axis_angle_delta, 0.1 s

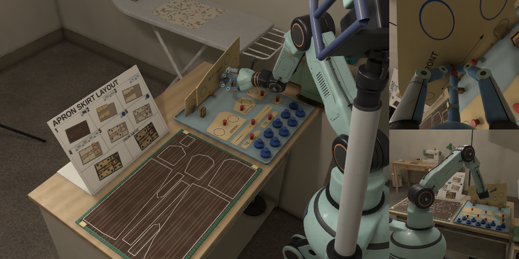R 599 -278 146, 93 4 -37, -37 -8 -93, 11, tips 0 -13 146, 12 7 146, -12 6 146. Base. Camera -141 919 1126, 45 -60 -67, -80 -60 0

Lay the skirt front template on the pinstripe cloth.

position: -1.9 4.1 2.6; rotation: -0.71 0.05 0.70 12.7; gripper: 0.0; thumb: 0.0 1.3 -0.7; index: -1.8 -1.2 -1.2; middle: 1.9 -1.0 -1.2
base: 0.0 0.0 0.0
